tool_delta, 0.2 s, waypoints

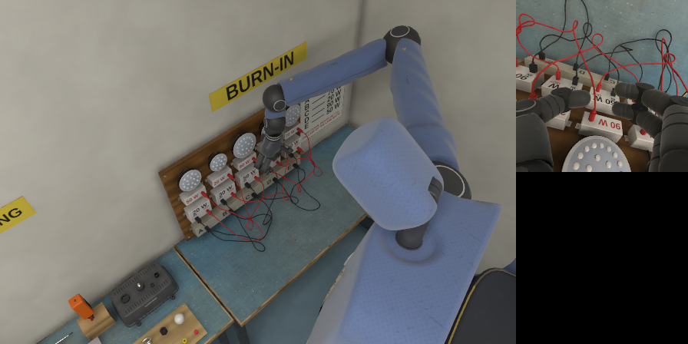R -42 1100 1060, -12 98 16, -58 6 -81, 30, tips 0 -27 158, 15 26 160, -15 25 160. Base. Camera 1424, -6 73 68, 100 8 0

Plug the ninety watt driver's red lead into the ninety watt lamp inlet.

R539509468500501500499t500499500i500501500m500500500 B500500500
